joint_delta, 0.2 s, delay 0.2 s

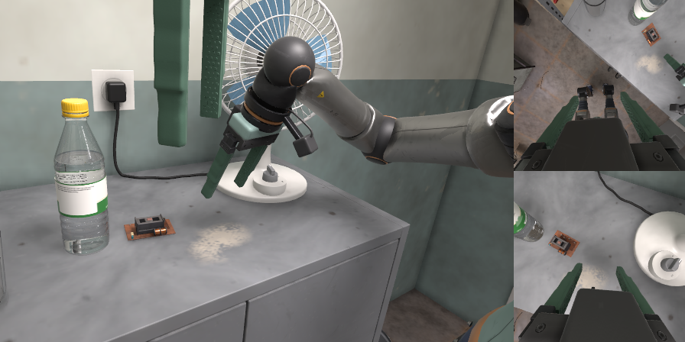R joints 48 59 -32 122 -124 111 -109, 441 -342 78, 37 -21 -90, -51 -86 -2, 65. L joints 131 -5 -102 61 -47 98 -115, 406 -62 259, 0 0 -100, 0 -100 0, 80. Torso joints 320. Camera 317 212 326, 12 -92 -36, -98 -17 9

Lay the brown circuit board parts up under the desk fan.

R693356287324474537673495 L500500500501500500500500
